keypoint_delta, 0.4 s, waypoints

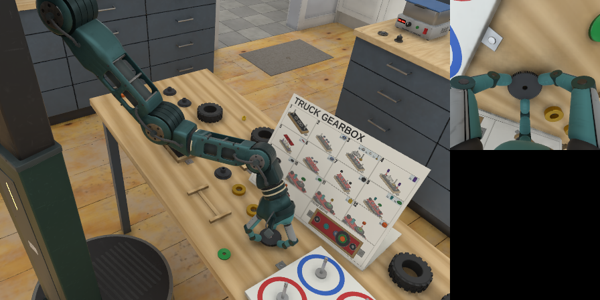R 164 828 665, 0 100 0, -68 0 73, 50, tips 0 -34 141, 29 17 142, -29 17 142. Base. Camera 836, 3 63 78, 100 -5 0

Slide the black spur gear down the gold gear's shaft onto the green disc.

R468461547490500511509500489t500503499i495497498m505497498
